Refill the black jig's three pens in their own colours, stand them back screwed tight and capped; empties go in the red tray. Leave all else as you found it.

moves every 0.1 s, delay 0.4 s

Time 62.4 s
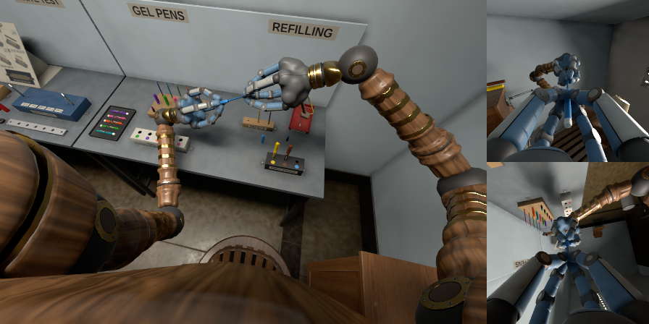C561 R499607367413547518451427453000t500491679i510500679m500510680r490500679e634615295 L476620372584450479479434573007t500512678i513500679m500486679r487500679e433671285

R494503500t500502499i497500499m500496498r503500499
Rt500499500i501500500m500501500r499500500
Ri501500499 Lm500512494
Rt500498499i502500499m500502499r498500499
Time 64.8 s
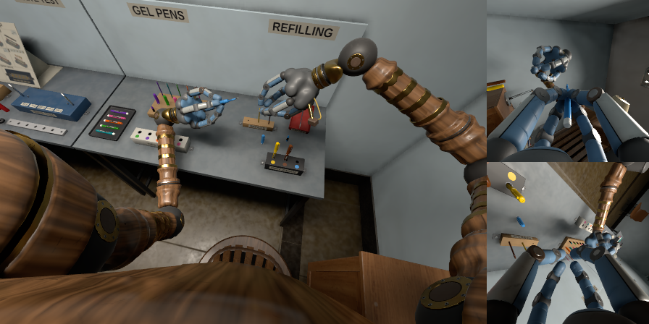C561 R519626372436575514441440554020t500480679i520500679m500520679r480500679e642598297 L476620372584450479479434573007t500512679i513500679m500486679r487500679e433671285

R521531509478540488500e490486516
R521531508481541487500e488488517
R521530509483542487500
R521531509486543486500e481512515
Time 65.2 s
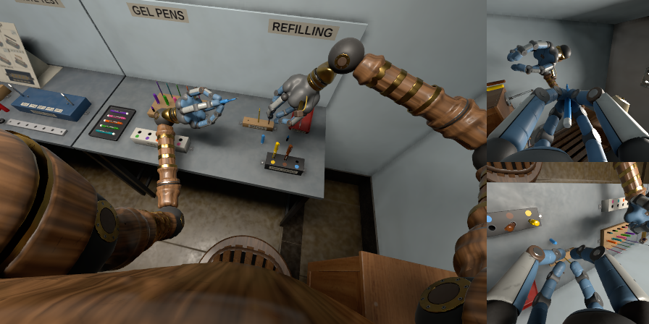C561 R530641377456589509479480596020t500480679i520500679m500520679r480500679e640589303 L476620372584450479479434573007t500512679i513500679m500486679r487500679e433671285

R522532509488545485500e478517515 Lm500512493r512500494
R520536508491543486500e479513514
R517539507494538487500e480511513
R512534504497525490500e484512509
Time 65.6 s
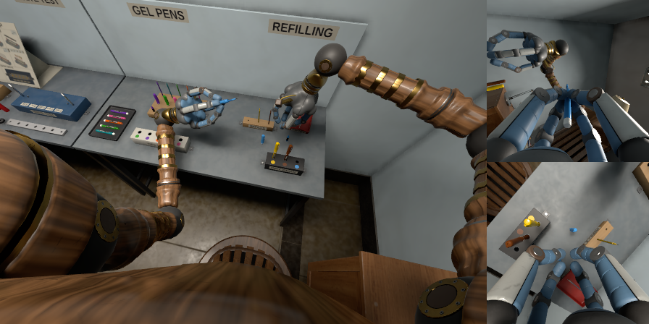C561 R540656381479598504541505591020t500480679i520500679m500520679r480500679e634589310 L476620372584450479479434573007t500512679i513500679m500486679r487500679e433671285

R505524502500511495500e491510504
R501513499
hold
hold
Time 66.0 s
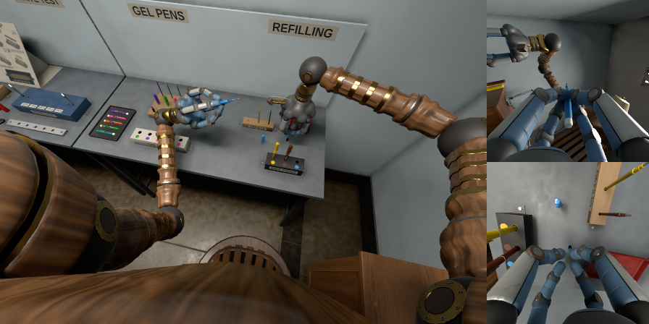C561 R549672384499600499583501556020t500480679i520500679m500520679r480500679e626594314 L476620372584450479479434573006t500512679i513500679m500487679r487500679e433671284

R500499499500500500500
hold
R500503499
R500508499
